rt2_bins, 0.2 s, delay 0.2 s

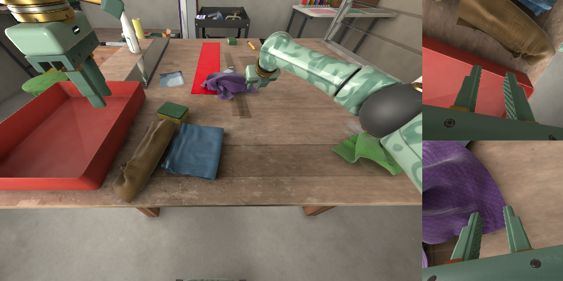R 831 -178 28, 56 1 -83, 10 -99 6, 28. L 519 223 182, 1 1 -100, -99 -17 -1, 29. Base. Head 0 50. Camera 263 0 346, 64 0 -77, 0 -100 0

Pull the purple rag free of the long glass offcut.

0 130 128 125 125 130 131 190 128 128 128 128 128 128 187 128 128 128 128 128
